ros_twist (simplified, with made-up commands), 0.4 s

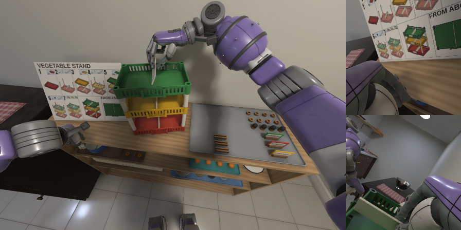R 520 28 322, -7 49 -87, 2 87 49, 0, tips 15 39 124, 23 53 125, 6 53 125, -10 43 55. L 350 346 97, 0 0 -100, -77 -64 0, 26, tips 15 -26 124, 23 -68 125, 6 -67 126, -10 -40 66. Base. Head -4 50. Camera 107 -6 528, 64 -5 -76, -7 -100 0

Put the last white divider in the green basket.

right_twist: {linear: {x: 0.007, y: 0.002, z: -0.009}, angular: {x: 0.01, y: -0.04, z: 0.00}}
right_gripper: {position: 0.000}
right_thumb: {thumb_x: 0.000, thumb_y: 0.000, thumb_z: 0.000}
right_index: {index_x: 0.000, index_y: 0.000, index_z: 0.000}
right_middle: {middle_x: 0.000, middle_y: 0.000, middle_z: 0.000}
right_ring: {ring_x: 0.000, ring_y: 0.000, ring_z: 0.000}
left_twist: {linear: {x: 0.000, y: 0.000, z: 0.000}, angular: {x: 0.00, y: 0.00, z: 0.00}}
left_gripper: {position: 0.026}
left_thumb: {thumb_x: 0.000, thumb_y: 0.000, thumb_z: 0.000}
left_index: {index_x: 0.000, index_y: 0.000, index_z: 0.000}
left_middle: {middle_x: 0.000, middle_y: 0.000, middle_z: 0.000}
left_ring: {ring_x: 0.000, ring_y: 0.000, ring_z: 0.000}
cmd_vel: {linear: {x: 0.000, y: 0.000}, angular: {z: 0.000}}
head: {pan: 0.00, tilt: 0.00}
